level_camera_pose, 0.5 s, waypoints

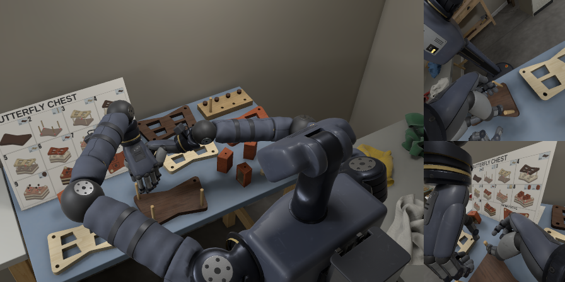R -199 1035 906, -50 62 -61, -77 1 63, 12, tips 15 28 124, 15 66 126, 6 43 74, -10 40 66, -21 39 60. L -205 1021 848, -7 99 10, -57 -12 81, 31, tips 15 -24 124, 21 -70 125, 4 -70 125, -12 -71 122, -27 -72 109. Base. Camera 1147, 1 71 71, 100 -1 0
R450759477450562439423501563012t500500500i500500500m500500500r500500500l500500500 L449755462493599510443488581031t500500500i500500500m500500500r500500500l500500500 B500500500

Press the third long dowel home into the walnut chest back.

Rt500499500r500501499 L449763466493599510442488581031
